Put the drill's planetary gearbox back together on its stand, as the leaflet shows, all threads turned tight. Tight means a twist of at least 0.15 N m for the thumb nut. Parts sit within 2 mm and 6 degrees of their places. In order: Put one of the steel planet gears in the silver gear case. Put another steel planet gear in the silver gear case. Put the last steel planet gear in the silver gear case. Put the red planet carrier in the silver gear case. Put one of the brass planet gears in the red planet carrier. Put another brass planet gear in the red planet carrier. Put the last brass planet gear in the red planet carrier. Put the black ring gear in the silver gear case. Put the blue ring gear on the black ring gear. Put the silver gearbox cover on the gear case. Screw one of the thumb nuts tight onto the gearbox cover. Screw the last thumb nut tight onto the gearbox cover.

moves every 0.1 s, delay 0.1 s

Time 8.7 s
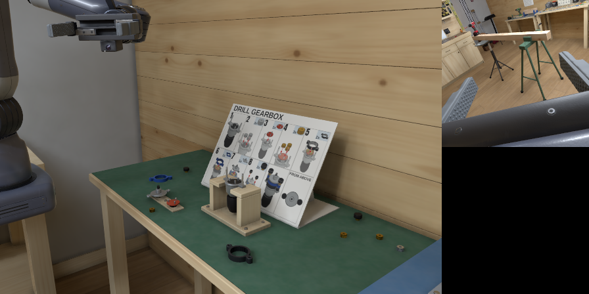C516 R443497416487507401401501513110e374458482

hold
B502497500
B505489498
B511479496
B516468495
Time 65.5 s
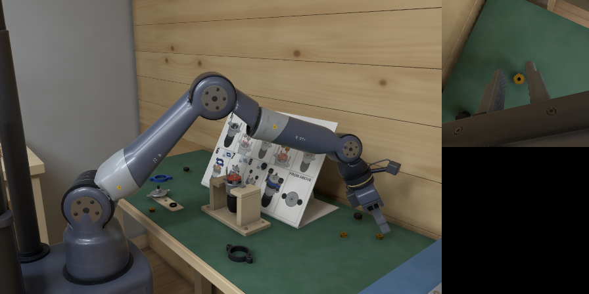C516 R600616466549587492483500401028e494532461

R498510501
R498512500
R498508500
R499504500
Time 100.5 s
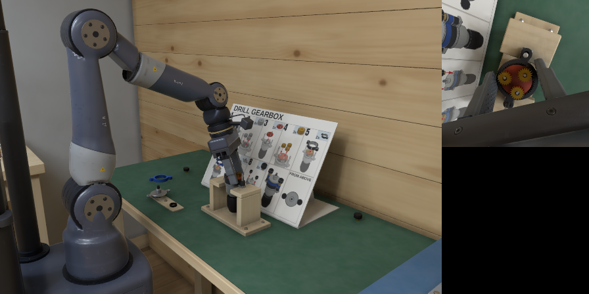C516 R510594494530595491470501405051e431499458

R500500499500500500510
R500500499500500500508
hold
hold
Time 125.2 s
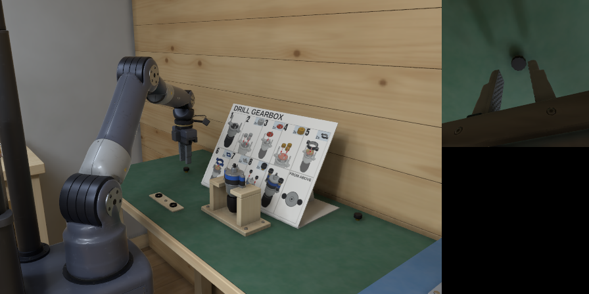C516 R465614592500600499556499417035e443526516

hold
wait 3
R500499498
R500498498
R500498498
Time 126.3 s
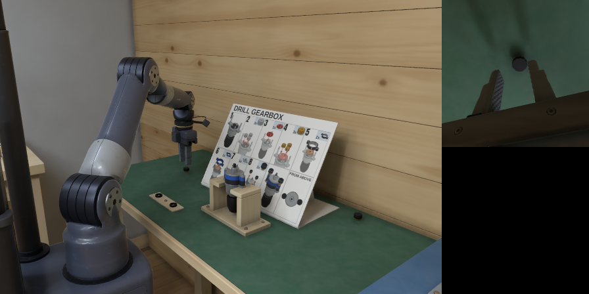C516 R465615591500600500556500417035e443526516

R502510495
R501512496
R501509498
R500505499
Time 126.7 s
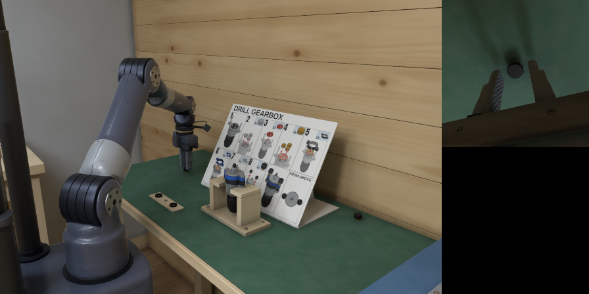C516 R466620590500600500556500417035e443527516

R500502499
hold
hold
R500498499501500500465
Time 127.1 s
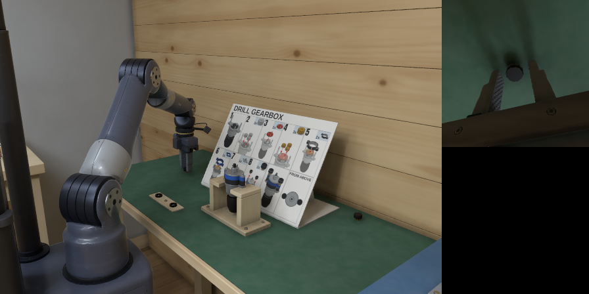C516 R466620590500600500556500417035e444527516

hold
R500499499500500500500
hold
hold
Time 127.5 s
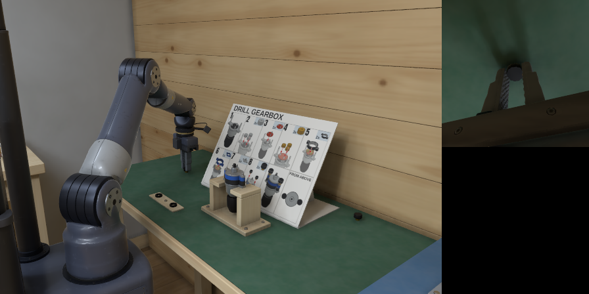C516 R466620590500600500556500417020e444527516

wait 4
R499500499
hold
hold
R500500499
hold
R500497499
R500492499
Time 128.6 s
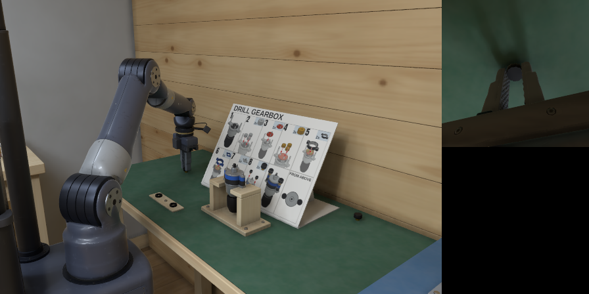C516 R465620590500600500556500417019e443527516

R501483497
R503475493500499500500
R506468486500498500500
R509463479500498500500
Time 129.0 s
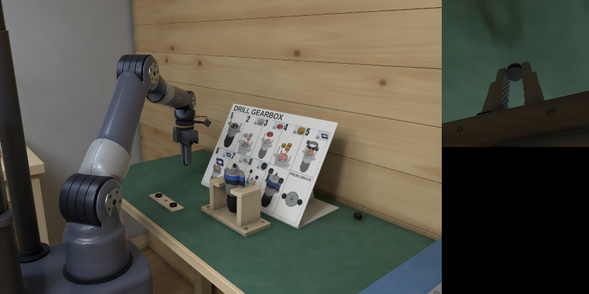C516 R467610587500600500557500418019e443522511

R512463470500498500500
R514466464
R517469460
R518473458499501500500
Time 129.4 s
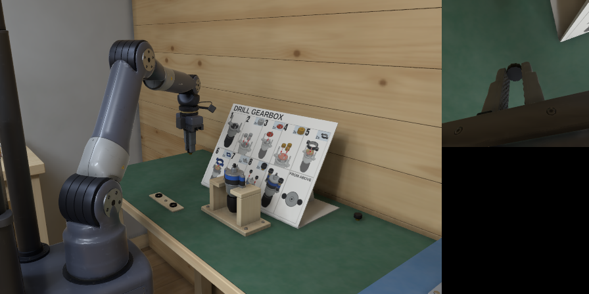C516 R473595573500600500558500419019e443512498

R519475455500502500500
R519477454500502500500
R519479453499503500500
R519481453499504500500
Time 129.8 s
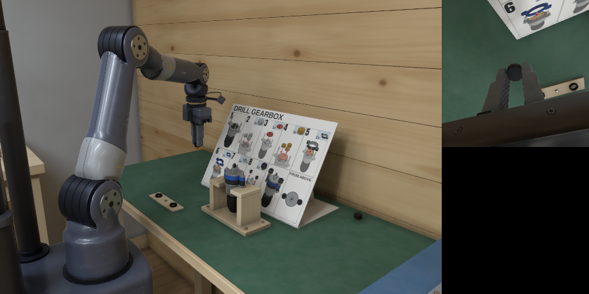C516 R481585553500600500556500417019e441505482

R520482453500504500500
R520483453500505500500
R520485453499506500500
R520486453499506499500
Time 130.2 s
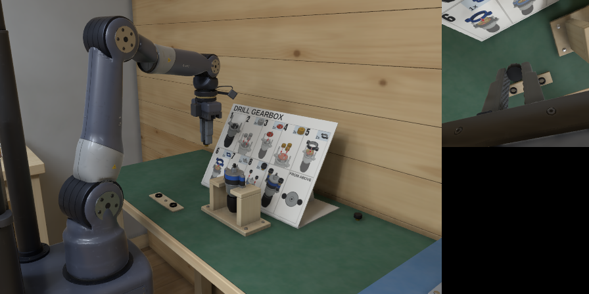C516 R490578533500600500549501413019e438501469

R520488452500506499500
R520489452500507500500
R520492454499508500500
R518497458499508500500
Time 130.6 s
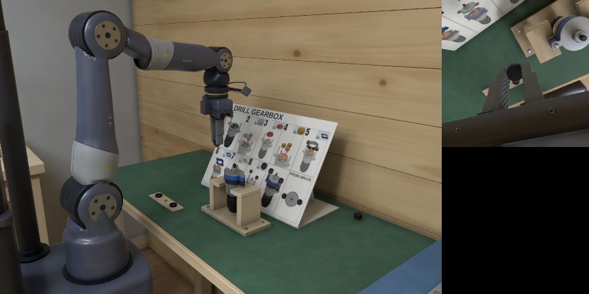C516 R497574515500600501541501409019e434500462

R514504466499506500500
R510512477499504500500
R505517489
R502519496500501500500
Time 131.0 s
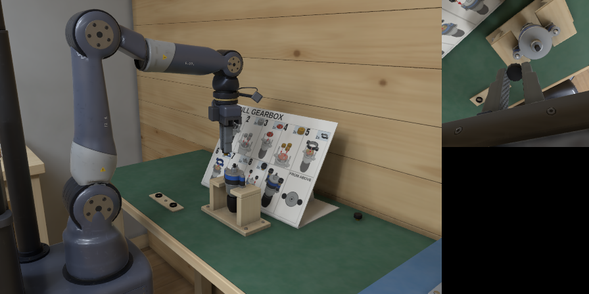C516 R503578502499600500533500406019e433499459

R501515499
R500510500
R500504500
hold
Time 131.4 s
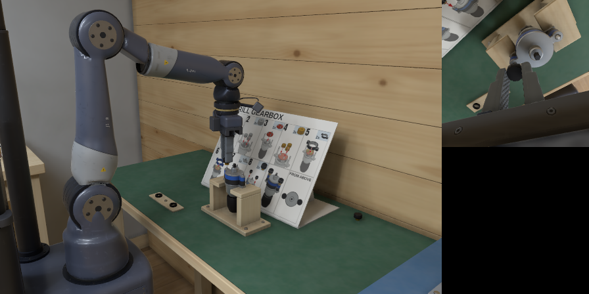C516 R503583502500600500533500406019e434500459

hold
hold
R499502500
R499503500
R500503499
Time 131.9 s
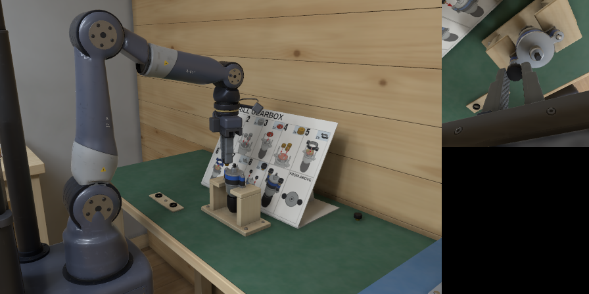C516 R503584502500600500533500406019e435500459

R500503499
R500503500
R500503500
hold
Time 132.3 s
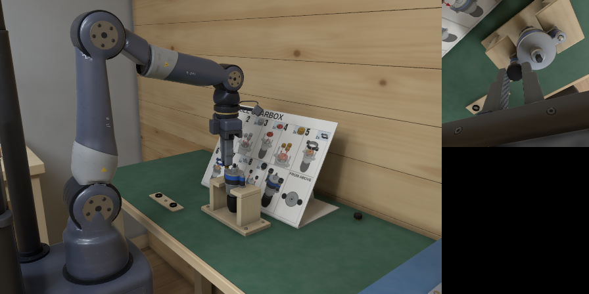C516 R503585502500600500533500406019e435500460

R500501499500504499500
R500501499500523499500
R500501499500544500500
R500501499500554500500
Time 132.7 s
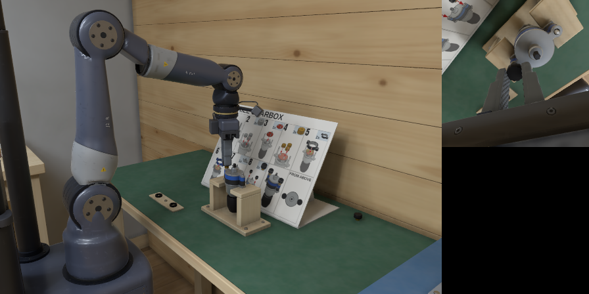C516 R503585502500600500500500400019e435500460

R500501499500556500500
R500501499500556500500
R500501499500557500500
R500501499500556500500
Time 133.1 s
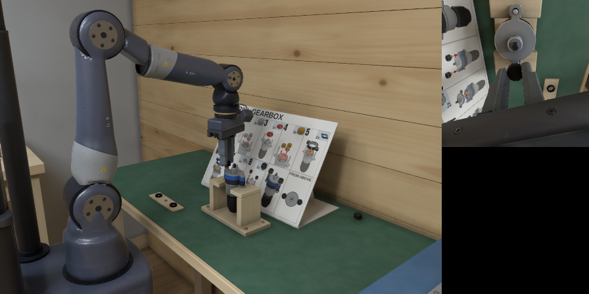C516 R503585502500600500426500433019e435500460

R500501499500556500500
R500501499500557500500
R500501499500556500500
R500501499500557500500
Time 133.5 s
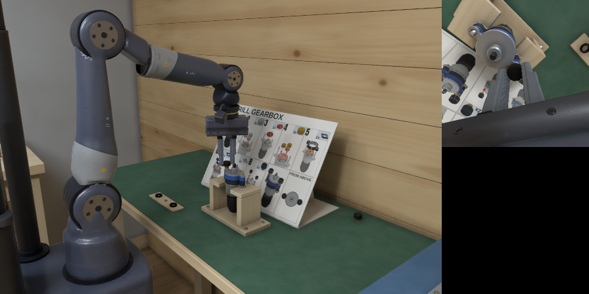C516 R503585502500600500400500510019e435500460

R500501499500556500500
R500501499500556500500
R500501499500556500500
R500501499500556500500
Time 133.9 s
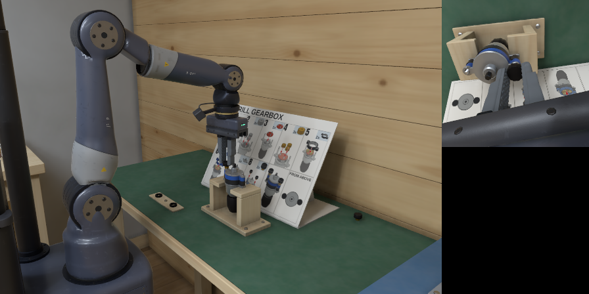C516 R503585502500600500433500574019e435500460

R500501499500555500500
R500501499500557500500
R500501499500557500500
R500501499500556500500
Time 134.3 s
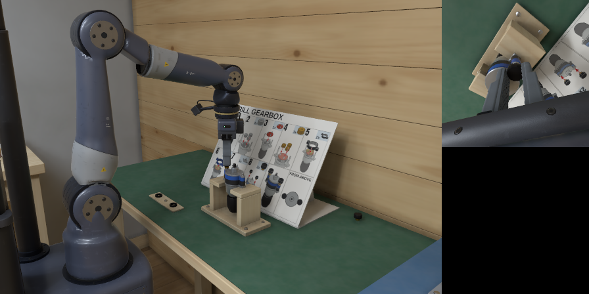C516 R503585502500600500520500598019e435500460

R500501499500556500500
R500501499500557500500
R500501499500556500500
R500501499500557500500
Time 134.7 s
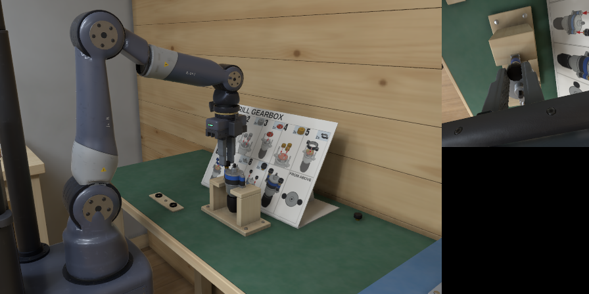C516 R503585502500600500587500550019e435500460

R500501499500555500500
R500500499500556500500
R500500499500557500500
R500500499500557500500
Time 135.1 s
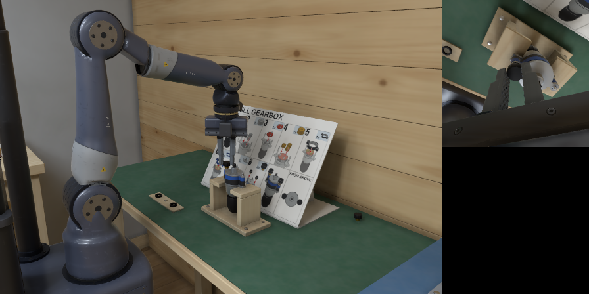C516 R503585502500600500595500470019e435500459

R500500499500552500500
R500500499500532500500
R500500499500512500500
hold
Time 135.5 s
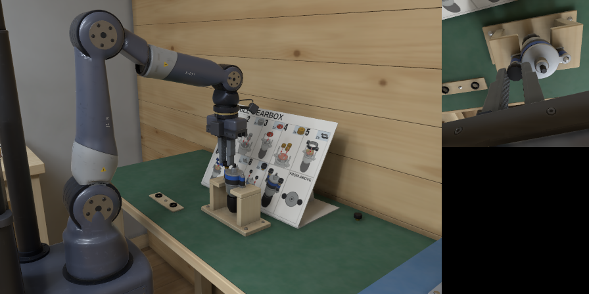C516 R503585502500600500569500428019e435500459

hold
R500500499500500500510
R500500499500496500507
R500500499500477500500
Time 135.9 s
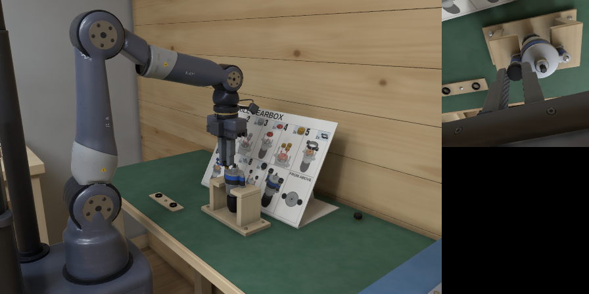C516 R503585502500600500571500429026e435500459

R500500500500456500500
R500500500500446500500
R500499500500444500500
R500499499500445500500
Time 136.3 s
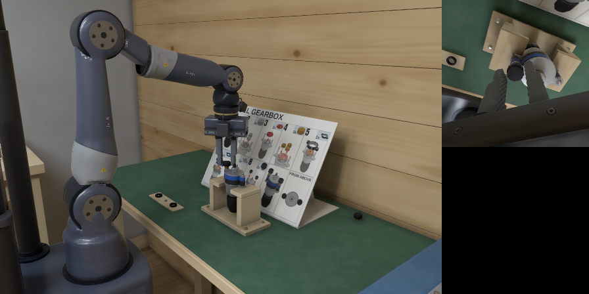C516 R503585502500600500600500495026e435500460

R500500499500444500500
R500500499500444500500
R500500500500445500500
R500500500500445500500
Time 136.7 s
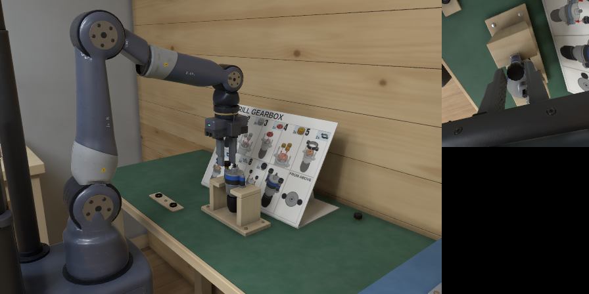C516 R503585502500600500571500571026e435500460

R500499500500444500500
R500499499500444500500
R500500499500444500500
R500500499500444500500
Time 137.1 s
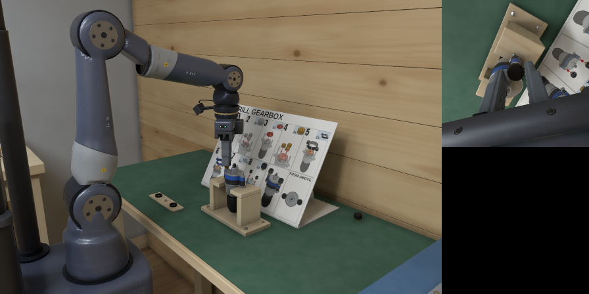C516 R503585502500600500495500600026e435500460

R500500500500444500500
R500500500500444500500
R500500500500445500500
R500499499500445500500
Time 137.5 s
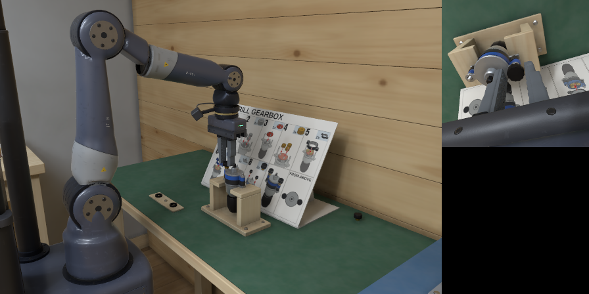C516 R503585502500600500422500563026e435500460

R500499499500445500500
R500500500500445500500
R500500500500444500500
R500500500500444500500
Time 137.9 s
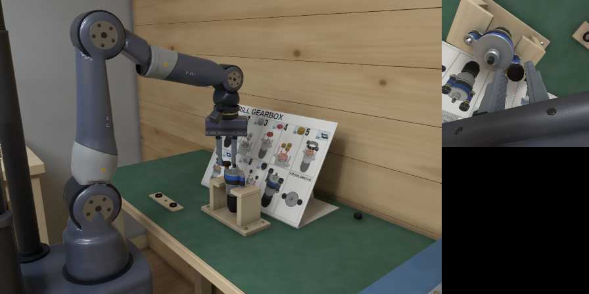C516 R503585502500600500401500484026e435500460

R500499499500445500500
R500500499500444500500
R500500499500445500500
R499500500500445500500
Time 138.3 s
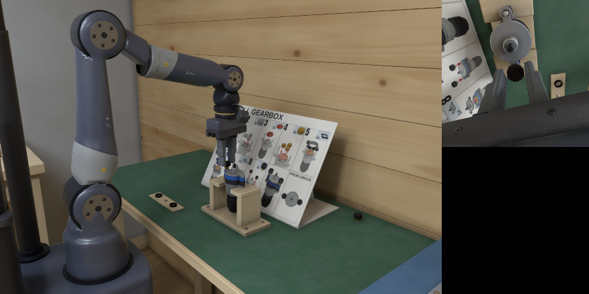C516 R503585502500600500438500422026e435500460

R499499500500445500500
R500499499501444500500
R500500499501452500474
R500500500500491500500
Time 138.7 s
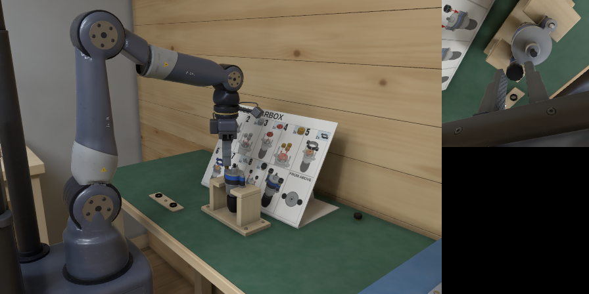C516 R503585502500600500522500402022e435500460

R500500500500532500500
R500500499500552500500
R500500499500556500500
R500500499500557500500
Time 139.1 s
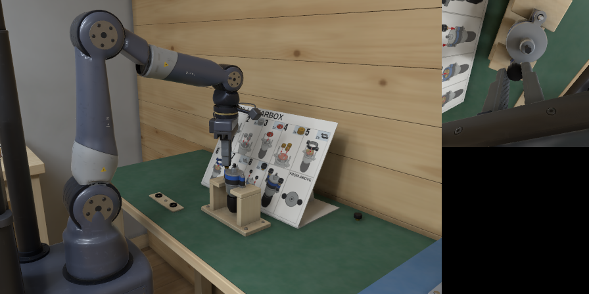C516 R503585502500600500460500408019e435500460

R500500499500556500500
R500500499500555500500
R500500499500555500500
R500500499500555500500
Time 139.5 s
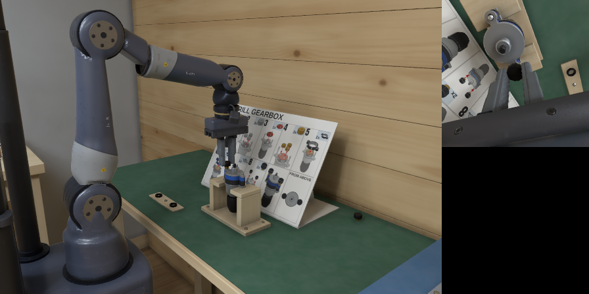C516 R503585502500600500405500468019e435500460

R500500499500556500500
R500500499500556501500
R499500499500555501500
R499499499500556500500
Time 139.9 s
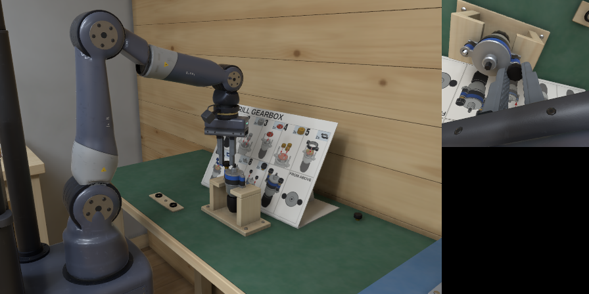C516 R503585502500600500413500550019e435500460

R499499499500555500500
R499499499500556500500
R499499499500556500500
R499499499500556500500
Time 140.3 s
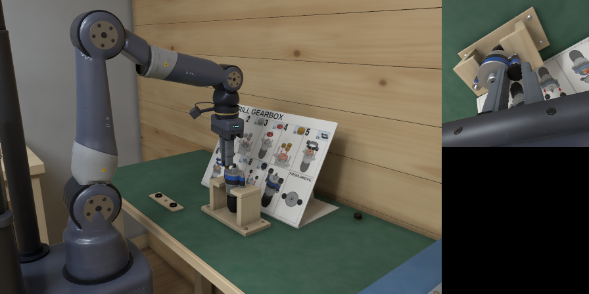C516 R503585502500600500469500595019e435500460

R499499499500555501500
R499499499500556501500
R500499499500556500500
R500499499500555500500
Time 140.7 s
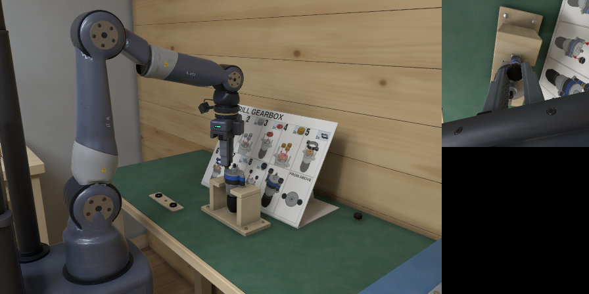C516 R503585502500600500558500581019e435500460

R500499499500556500500
R500499499500556500500
R500499499500556500500
R500499499500555500500
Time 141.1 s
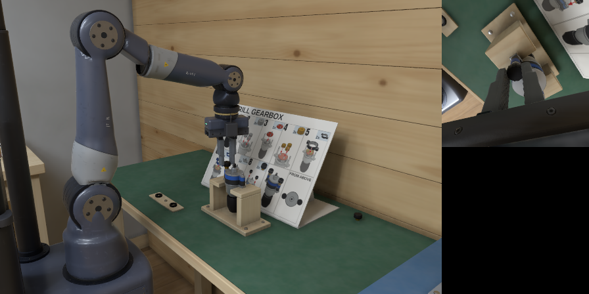C516 R503585502500600500599500510019e435500460

R500499499500555500500
R500499499500555500500
R500499499500552500500
R500499499500532500500
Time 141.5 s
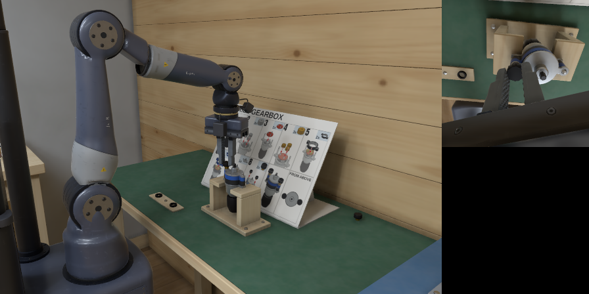C516 R503585502500600500576500435019e435500460

R500499499500512500500
hold
hold
R500499499500499500510
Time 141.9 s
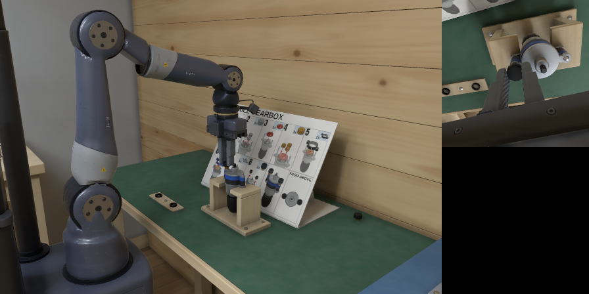C516 R503585502500600500569500427019e435500460

R500499499500495500507
R500499499500477500500
R500500500500456500500
R500500500500446500500
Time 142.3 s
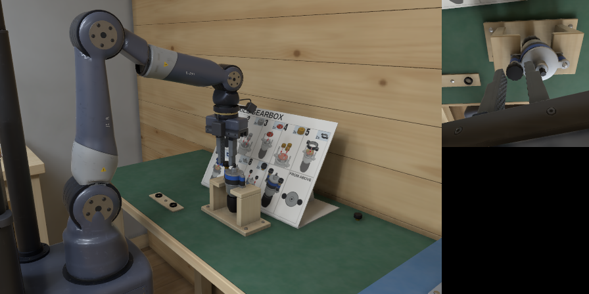C516 R503585502500600500589500455026e435500459

R500500500500444500500
R500500500500445500500
R500500500500445500500
R500499499500445500500
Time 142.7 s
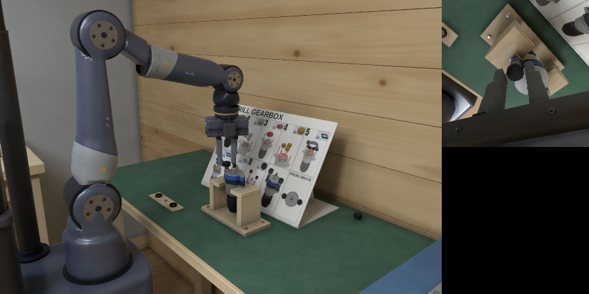C516 R503585502500600500593500536026e435500460

R499499499500444500500
R500500499500444500500
R500500500500444500500
R500500500500444500500
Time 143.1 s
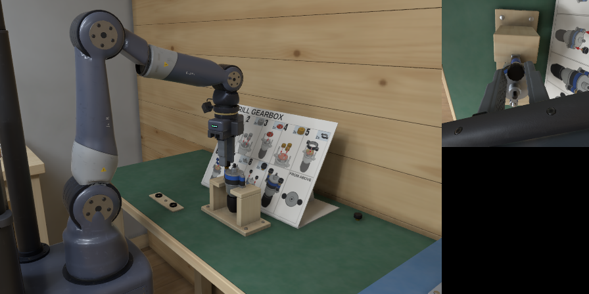C516 R503585502500600500536500593026e435500460

R500500499500444500500
R500500499500445500500
R500499500500444500500
R500499500500444500500
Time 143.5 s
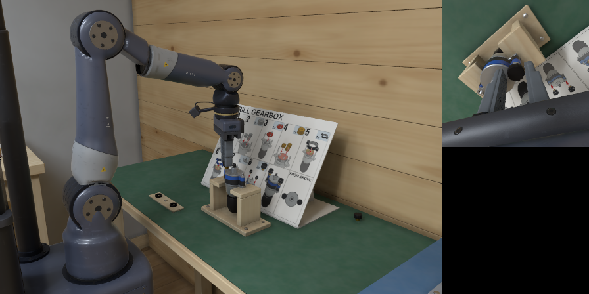C516 R503585502500600500454500589026e435500460

R500500499500445500500
R500500499500445500500
R500500500500444500500
R500500500500444500500
